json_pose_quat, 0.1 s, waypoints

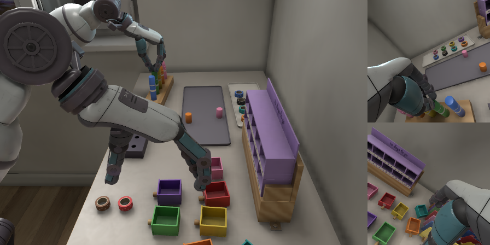R 684 -154 228, 0 0 -100, 100 0 0, 119, tips 21 -14 152, 30 130 154, 6 130 155. L 598 505 147, 4 3 -100, -96 -27 -4, 0, tips 21 -50 154, 34 -66 155, 9 -65 154. Base. Camera 752 -498 554, -4 83 -55, 100 2 -4
{"right": {"position": [0.684, -0.154, 0.228], "rotation": [0.000, -0.707, -0.707, 0.000], "gripper": 0.119, "thumb": [0.021, -0.014, 0.152], "index": [0.030, 0.130, 0.154], "middle": [0.006, 0.130, 0.155]}, "left": {"position": [0.598, 0.505, 0.147], "rotation": [0.022, -0.795, 0.606, -0.007], "gripper": 0.000, "thumb": [0.021, -0.050, 0.154], "index": [0.034, -0.066, 0.155], "middle": [0.009, -0.065, 0.154]}, "base": [0.000, 0.000, 0.000]}

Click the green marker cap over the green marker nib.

{"left": {"position": [0.598, 0.505, 0.125], "thumb": [0.024, -0.075, 0.144], "index": [0.031, -0.055, 0.150], "middle": [0.008, -0.054, 0.149]}}
